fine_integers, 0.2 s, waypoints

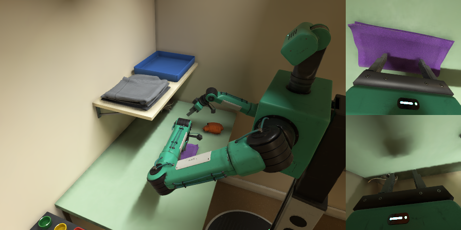R 621 -311 112, 61 11 -79, -17 99 1, 50. L 500 8 43, 1 0 -100, -21 98 0, 90. Base. Camera 63 836 953, 43 -71 -56, -85 -53 2
62095,-31118,11235,-2069,24689,826,5025,49957,822,4334,-3330,31168,16,9034,0,0,0

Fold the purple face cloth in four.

62092,-31123,11238,-2070,24688,826,5025,49997,867,2561,-3348,31244,20,9034,-2,-2,4
